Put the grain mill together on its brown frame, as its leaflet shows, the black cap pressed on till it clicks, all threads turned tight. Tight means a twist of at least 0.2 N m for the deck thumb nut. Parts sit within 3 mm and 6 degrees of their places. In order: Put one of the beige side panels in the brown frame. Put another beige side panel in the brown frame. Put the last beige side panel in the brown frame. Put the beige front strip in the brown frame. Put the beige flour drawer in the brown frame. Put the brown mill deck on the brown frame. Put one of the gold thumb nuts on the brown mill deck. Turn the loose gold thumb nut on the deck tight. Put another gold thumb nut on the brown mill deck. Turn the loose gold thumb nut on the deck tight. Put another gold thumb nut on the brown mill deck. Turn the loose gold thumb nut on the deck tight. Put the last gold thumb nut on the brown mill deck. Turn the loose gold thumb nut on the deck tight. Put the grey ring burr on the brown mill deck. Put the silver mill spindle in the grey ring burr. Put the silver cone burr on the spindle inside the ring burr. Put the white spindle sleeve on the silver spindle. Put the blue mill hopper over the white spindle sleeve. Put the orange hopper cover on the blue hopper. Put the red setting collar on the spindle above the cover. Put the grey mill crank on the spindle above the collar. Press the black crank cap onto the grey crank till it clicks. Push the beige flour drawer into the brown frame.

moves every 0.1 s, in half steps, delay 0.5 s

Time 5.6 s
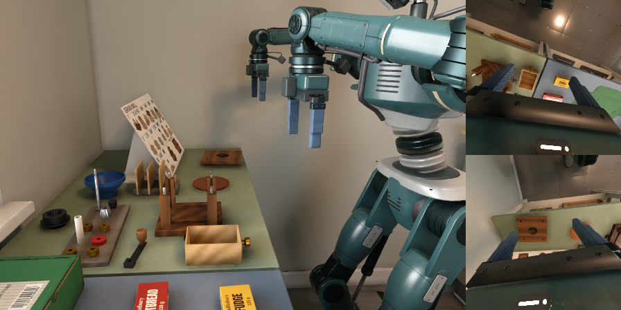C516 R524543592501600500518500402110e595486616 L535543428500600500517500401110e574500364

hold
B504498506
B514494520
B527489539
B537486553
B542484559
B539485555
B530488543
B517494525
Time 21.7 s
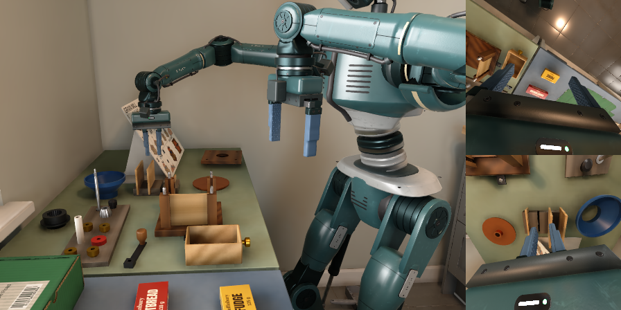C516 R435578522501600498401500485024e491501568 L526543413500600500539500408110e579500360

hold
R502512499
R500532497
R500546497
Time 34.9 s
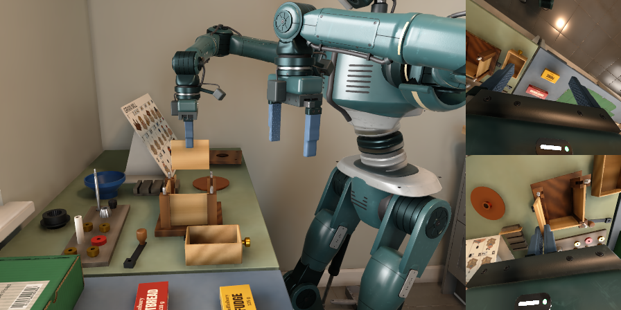C516 R470562486500600499506499400004e488491558 L526543413500600500539500408110e579500360

hold
R500504500
hold
hold
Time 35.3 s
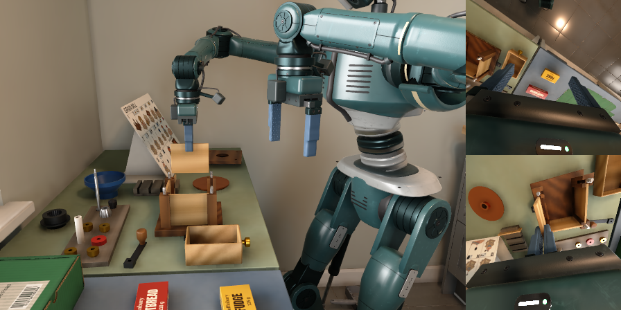C516 R470566487500600499506499400004e488494558 L526543413500600500539500408110e579500360

R500528500e498504494
R500558500
R500574500
R500572500500502500500
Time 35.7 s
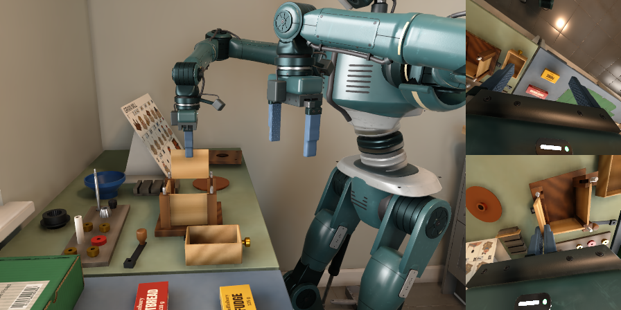C516 R470569487500600499506499400004e488494557 L526543413500600500539500408110e579500360

R500562500
R500550500500500500500
R500528500
hold
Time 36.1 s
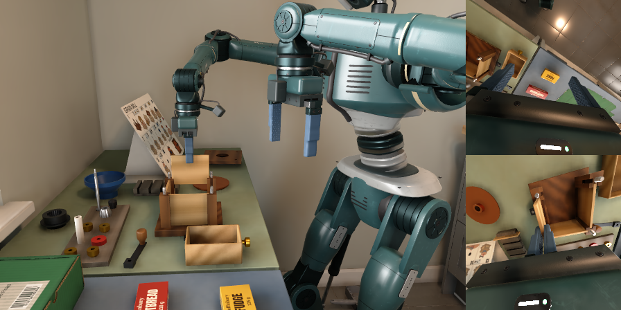C516 R470577487500600499506499400005e487498555 L526543413500600500539500408110e579500360

R500500500
hold
R500500500500500500517
hold
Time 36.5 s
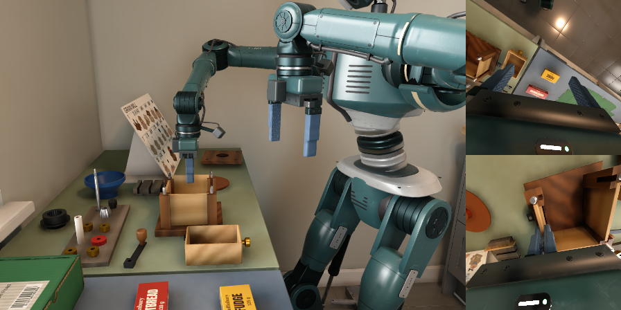C516 R470589487500600499505499400005e486503553 L526543413500600500539500408110e579500360

hold
hold
R500496500
R500476500
R498454504500504500500
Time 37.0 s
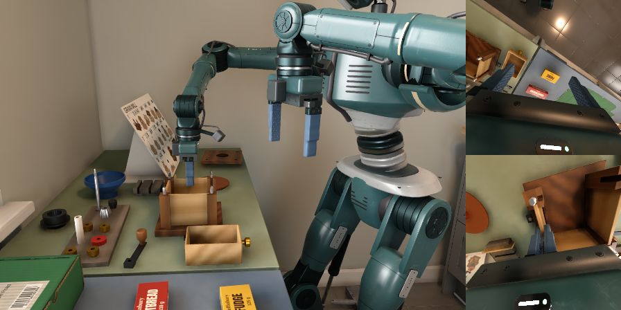C516 R470589487501600499505499400016e486503553 L526543413500600500539500408110e579500360

R488434524500528500500
R478426548500554500500e517464550
R468436568500574500500e524466562
R465458578500586500500e525478561
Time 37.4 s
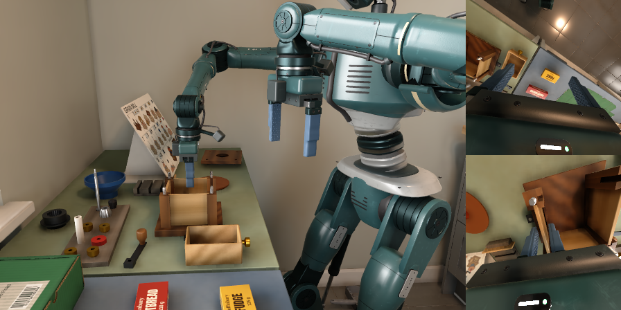C516 R470587487500600499505499400022e486503554 L526543413500600500539500408110e579500360

R463486582499592498500
R461508581500592500500
R461538581502592499500
R462564580500592500500
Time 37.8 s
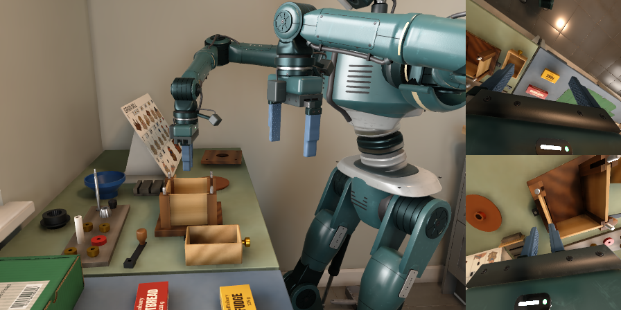C516 R466573495500600499472499404022e489496563 L526543413500600500539500408110e579500360

R466582575500586500500
R472584566500574500500e505530514
R479570543501550502500e500518500
R490550520501524502500
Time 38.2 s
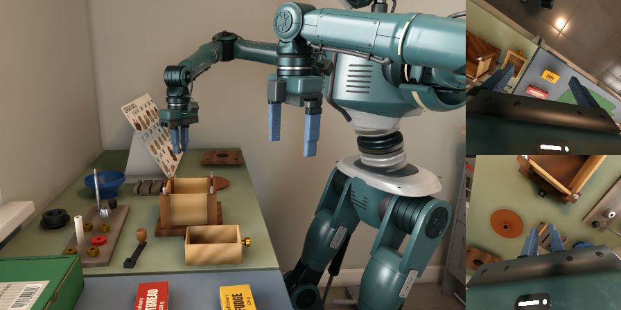C516 R459573511500600499423499436022e494497575 L526543413500600500539500408110e579500360

R496526505500508500500
hold
R500502500
hold
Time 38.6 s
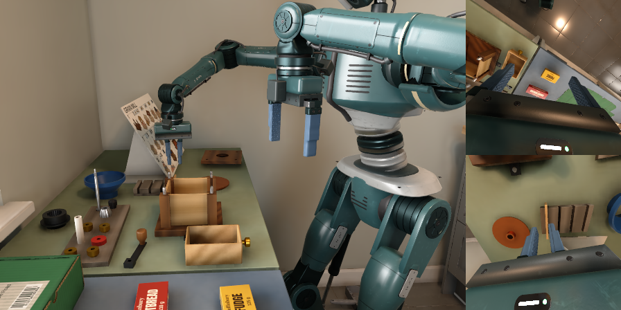C516 R452589526501600499400501490022e496503578 L526543413500600500539500408110e579500360

R500500500
hold
hold
hold
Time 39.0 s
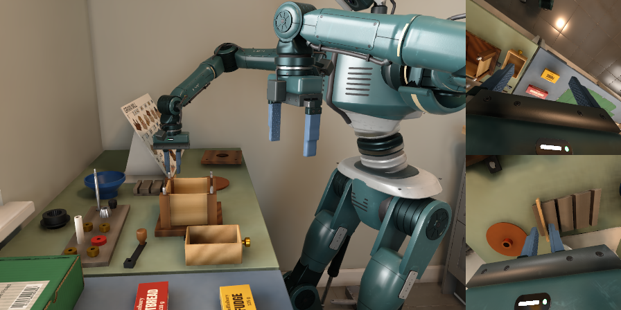C516 R451594527500600499400500497022e495505577 L526543413500600500539500408110e579501360

hold
R502520499
R502540499
R500546500
R500536500
R500518500
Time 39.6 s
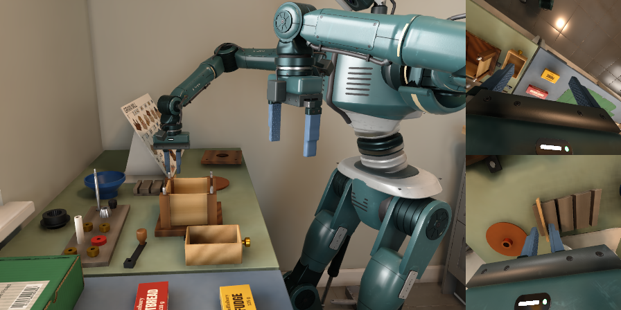C516 R451594527500600499400500497022e495505577 L526543413500600500539500408110e579501360

R500506500
hold
hold
R500500500500500500478
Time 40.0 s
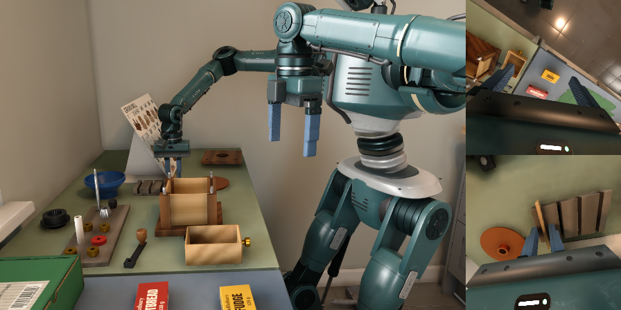C516 R452603527501600499400501497022e494508575 L526543413500600500539500408110e579501360

hold
hold
hold
hold
hold
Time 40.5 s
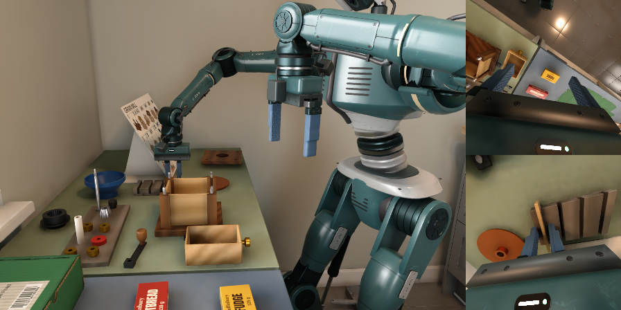C516 R452603527500600499400500497021e494508575 L526543413500600500539500408110e579501360

R500484500
R500456500
R506432491
R515420477
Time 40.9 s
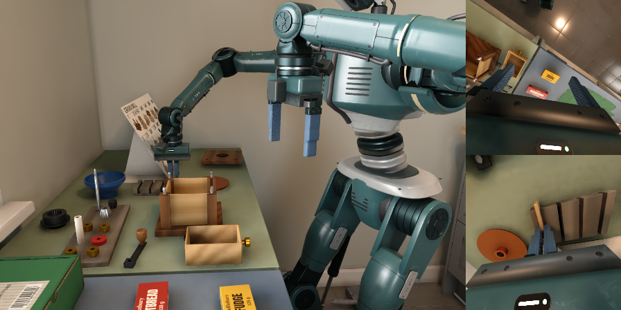C516 R452603527500600499400500497005e494508575 L526543413500600500539500408110e579501360

R527416455e503464500
R539414439e498460491
R549416424502498499500e493460480
R553420416e488460467
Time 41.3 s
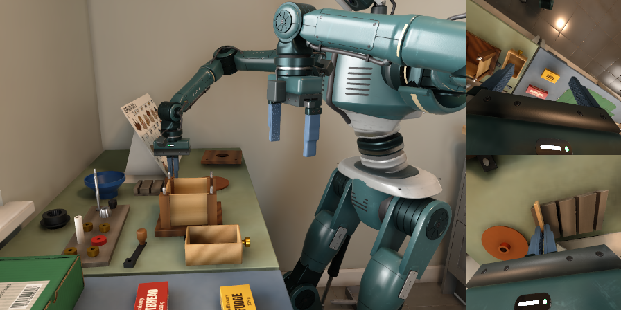C516 R452595527500600499400500497005e495505577 L526543413500600500539500408110e579501360

R556432411500498500500e485462456
R561446408
R563466401
R567488396
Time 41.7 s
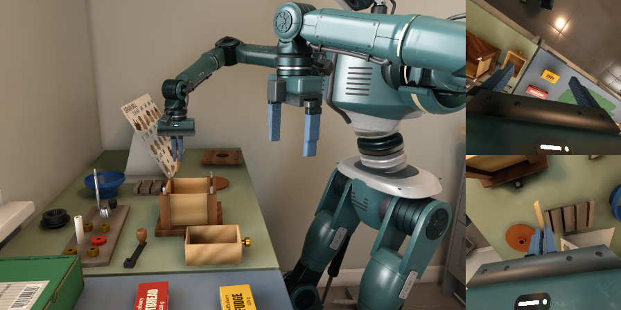C516 R461575512500600499400500496005e495497576 L526543413500600500539500408110e579500360

R564510398500498500500
R558526407e480496413
R545534430
R526538461
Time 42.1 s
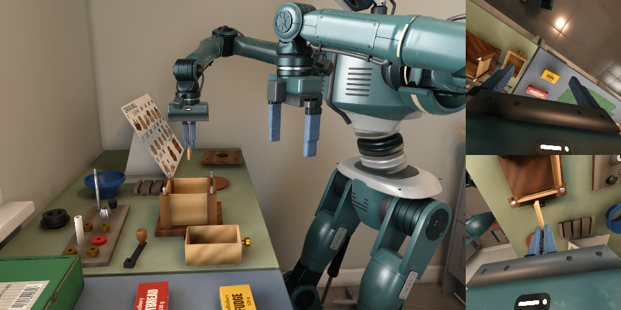C516 R472565494500600499400500495005e491490564 L526543413500600500539500408110e579501360

R511530484
R502514496
hold
hold
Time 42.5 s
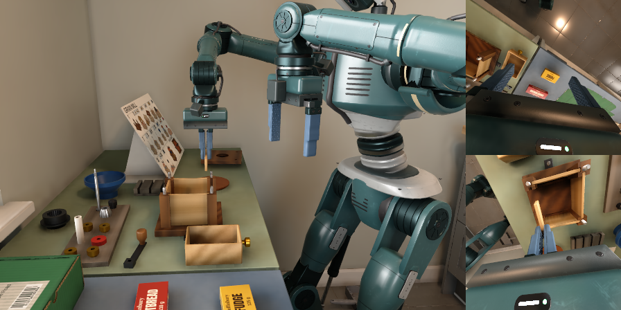C516 R485571474500600500400500494005e487490546 L526543412500600500539500408110e579501360

hold
R500502500
R500506500504498502500
R500518500
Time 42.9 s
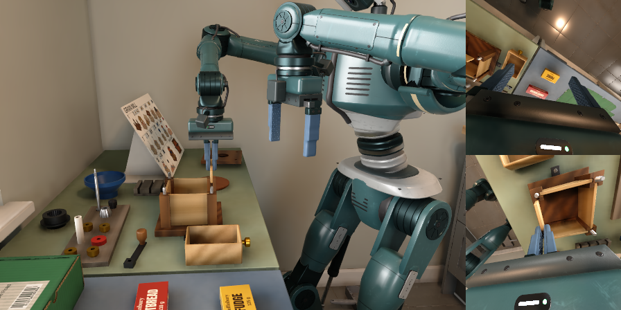C516 R486573473500600499400500494005e486492543 L526543413500600500539500408110e579501360

R499528498503500500500
R500530500
R500524500
R500512500
R500504500
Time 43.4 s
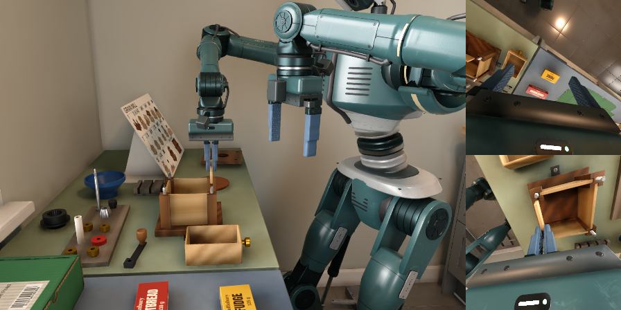C516 R486576473500600501400500493005e486492542 L526543412500600500539500408110e579501360

hold
hold
R500518500
R500534500
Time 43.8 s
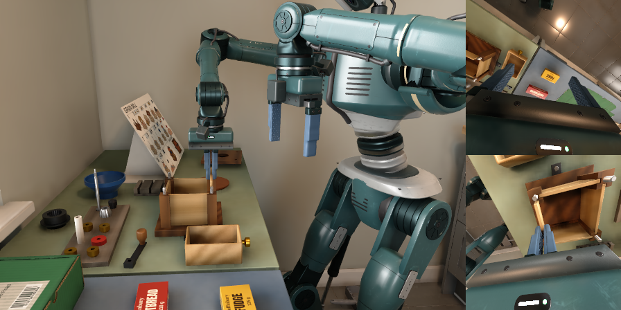C516 R486580473500600502400500494005e485495541 L526543413500600500539500408110e579501360

R500538500
R500528500
R502516499
hold
hold
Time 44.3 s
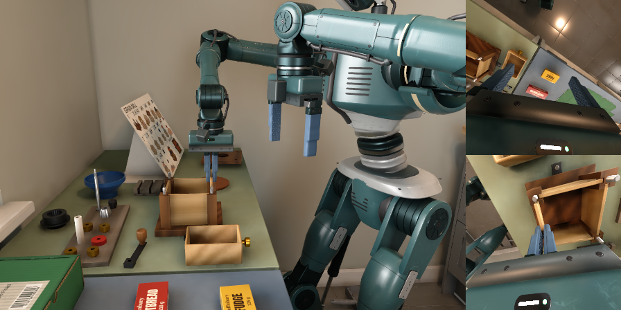C516 R486584473500600502400500494005e485497540 L526543413500600500539500408110e579501360

R500500500
hold
hold
hold
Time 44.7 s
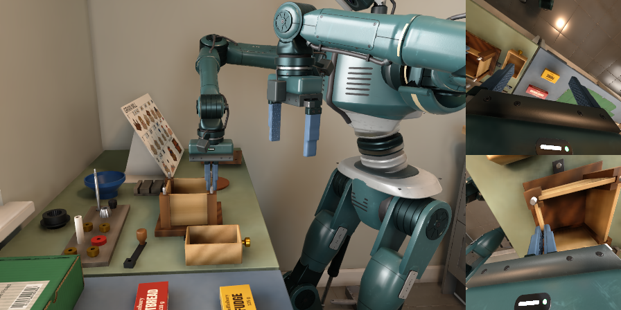C516 R486587473500600501400500494005e485499539 L526543413500600500539500408110e579501360

R500500500500500500513
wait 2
R500500500
R500494500 L498504501500492500500
R502480499 L493516508500472497500
R504460509 L485528513504450495500
R509440536 L480538520505430494500
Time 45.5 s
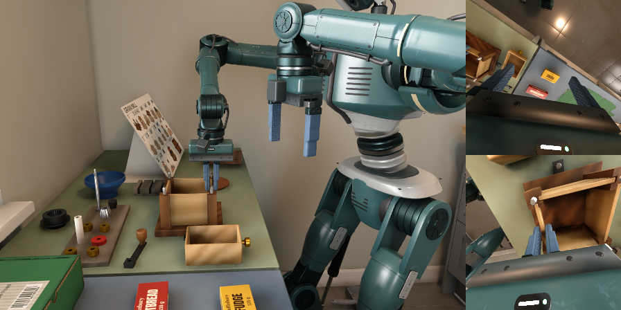C516 R486587473500600501400500494017e485499539 L526543413500600500539500408110e579501360

R518430564 L477544522508418494500
R525438591 L476548525508412494500
R530450607 L473548525509412496500
R532456613 L472548523509412498500e486518505
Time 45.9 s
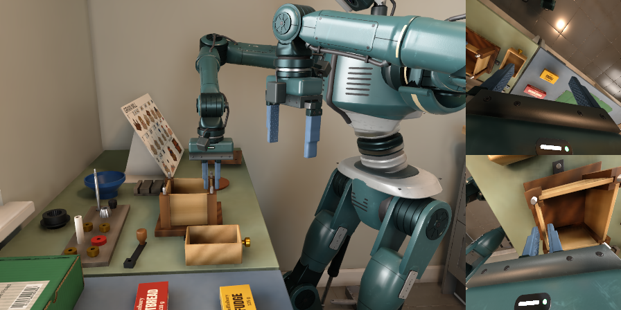C516 R486584473500600501400500494018e485497541 L525545414501600500551500414110e577502361

R533456615 L472546523509412498500e492516503
R533458615 L471546524510412500500e494518502
R533460612e582522618 L471546524510412503500e494524505
R530462605 L469546523508412504500
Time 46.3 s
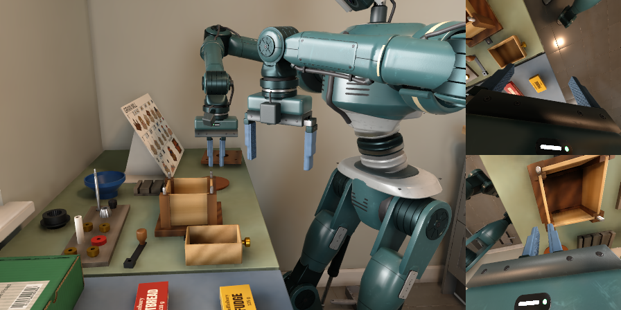C516 R490571488499600501400499494018e490490561 L520555418504600508591500458110e572507362

R525466588 L468544521509412506500
R518478564 L469546518508412507500
R511488539 L469546518506412508500
R506494518 L469550518507412510500
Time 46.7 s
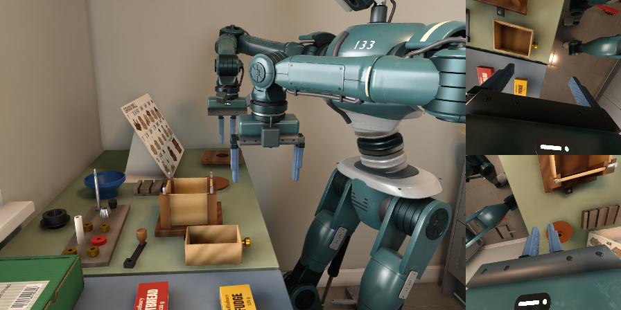C516 R497562512499600500400499494018e505493588 L514565424497599515598500521110e570511363

L470552517506414511500
R498500501 L473556515503420510500
L477556512500432507500
L485550506501454504500
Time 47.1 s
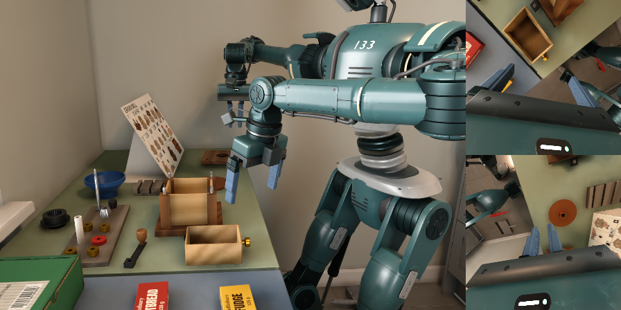C516 R502555529499600501400499494018e519501602 L507576429482597513559500581110e568517366

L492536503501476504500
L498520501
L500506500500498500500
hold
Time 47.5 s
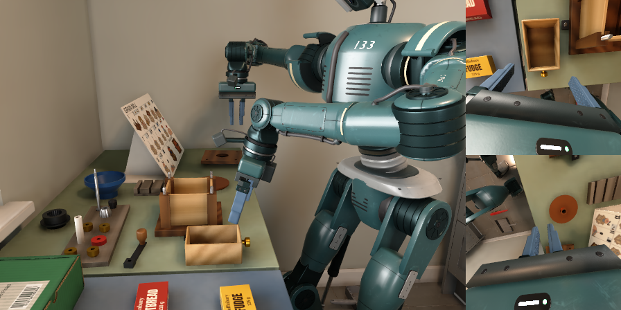C516 R502555530499600501400499494018e520501602 L502586432471596503511500599110e562526371

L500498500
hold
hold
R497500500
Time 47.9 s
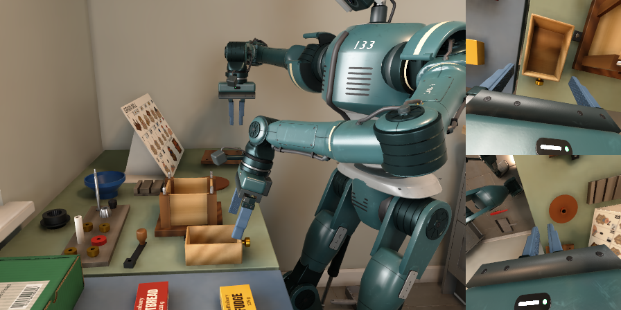C516 R502555530499600501400499494018e520501602 L500593433469595499495500600110e561530373

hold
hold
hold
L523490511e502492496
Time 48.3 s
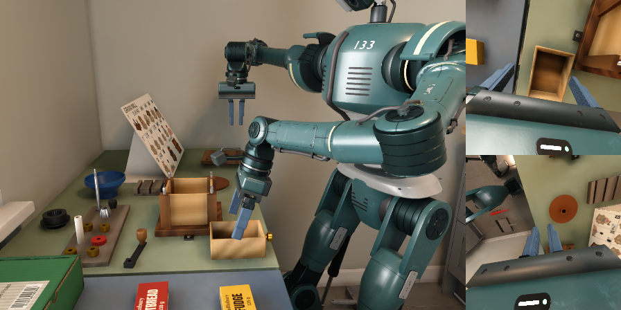C516 R502555530499600501400499494018e520501602 L500592433469595499495500600110e561529373

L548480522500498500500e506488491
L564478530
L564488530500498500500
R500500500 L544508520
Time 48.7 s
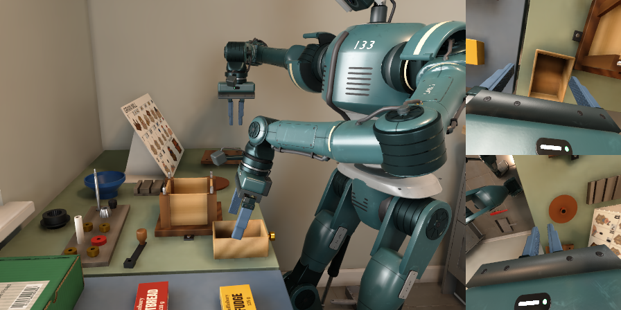C516 R502555530499600501400499494018e519501602 L500592433469595499495500600110e561529373

L519524509
L504520502
L501508502
hold
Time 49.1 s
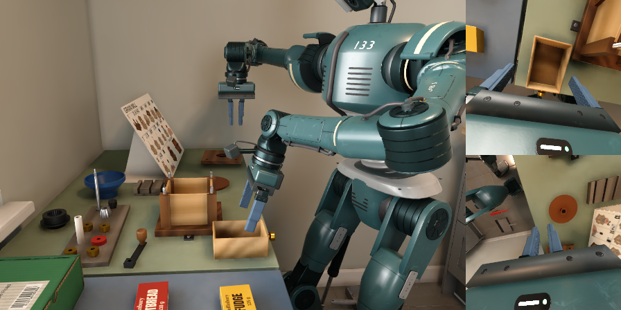C516 R502555530499600501400499494018e519501602 L512588438469595498494500600110e563528371

hold
Re500490500 L498526501
L497550500
L499556498
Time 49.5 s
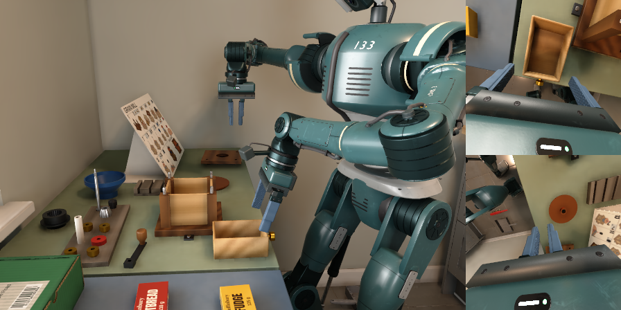C516 R502555530499600501400499494018e519501602 L515592439469595498493500600110e563531372

L502544499
L500524500
L500508500
hold
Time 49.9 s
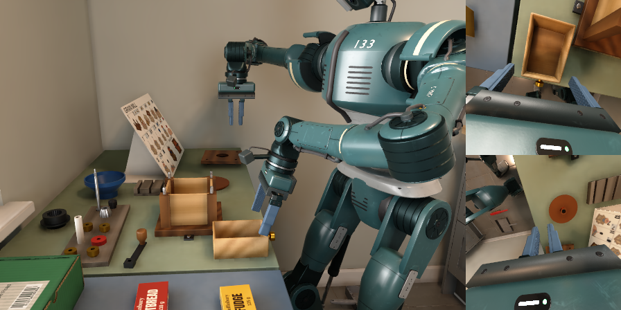C516 R502555530499600501400499494018e519500602 L514599439469595498493500600110e564532373

hold
L500500500500500500468
hold
hold
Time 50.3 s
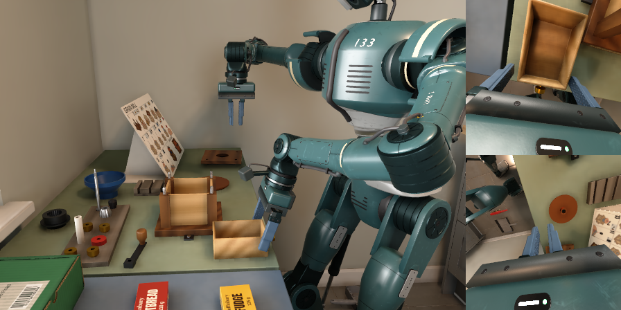C516 R502555530499600501400499494018e519500602 L514603439469595498493500600110e565536374

hold
hold
hold
L500494500
L500482500
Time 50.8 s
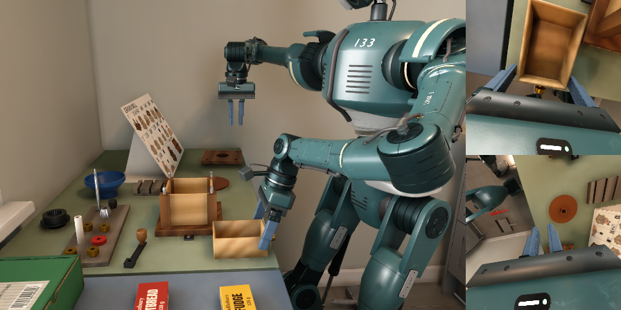C516 R502555530499600501400499494018e519500602 L514603439469595498493500600089e565536374

L500460500
L500436500
L501410504e485454493
L500388510e478442497
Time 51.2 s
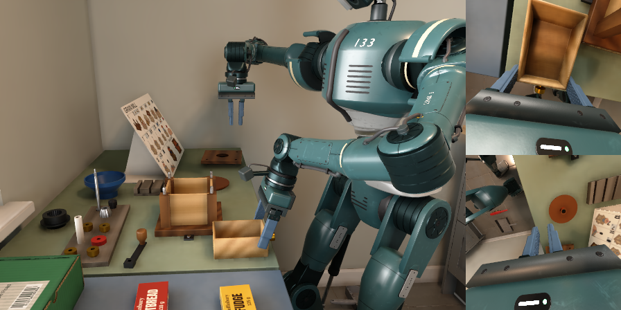C516 R502555530499600501400499494018e519500602 L515603439469595498493500600088e565535374

L503380520e471442504
L506382535e460444517
L510396557
L515416584
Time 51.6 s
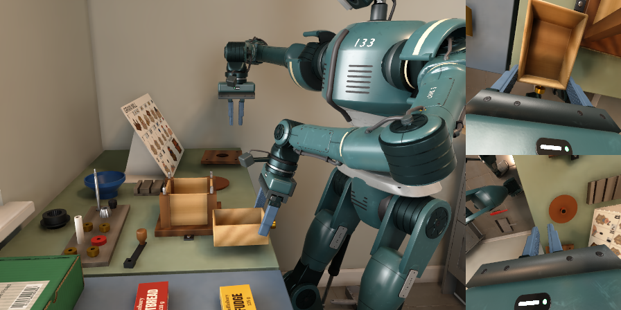C516 R502555529499600501400499494018e519500602 L515590439469595498493500600088e563529372

L518462601500502500500
L520516607
L519564596
L514592576
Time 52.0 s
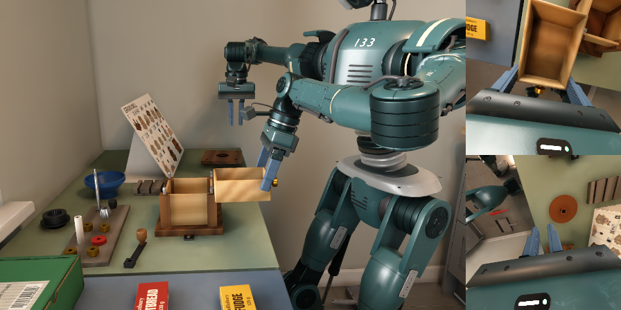C516 R502555529499600501400499494018e519500602 L516566447469595498493500600088e555518375

L509604553501502502500
L505606531
L503590515
L502564506
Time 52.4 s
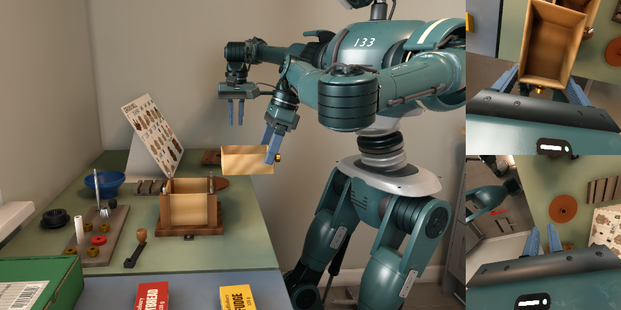C516 R502555530499600501400499494018e519500602 L521569470470595498494500600088e541520394

L501536502
L502516499
hold
hold
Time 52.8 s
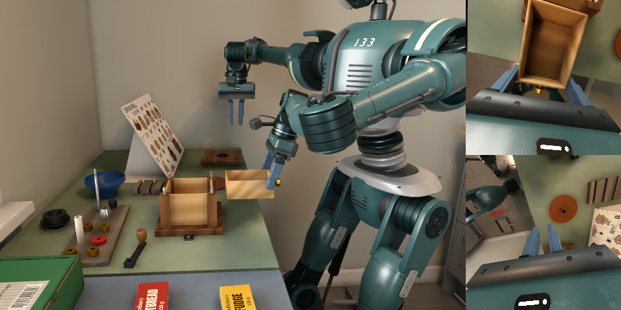C516 R502555530499600501400499494018e519500602 L522588476469595499495500600088e540531401

hold
L489510498
L478520497e498498501
L476526495
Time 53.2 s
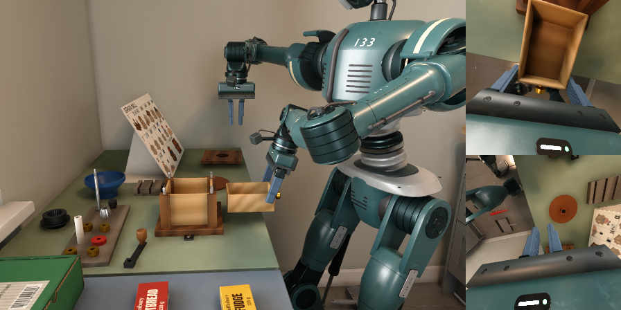C516 R502555530499600501400499494018e519500602 L522593476469595499495500600088e541534401

L478522497
L477514499
L477506499
L484500499
L494498499
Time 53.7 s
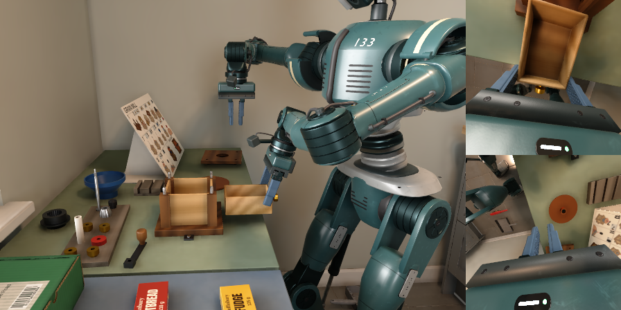C516 R502555530499600501400499494018e519500602 L519596476469595499495500600088e541534401

hold
hold
L502498499
L506498498
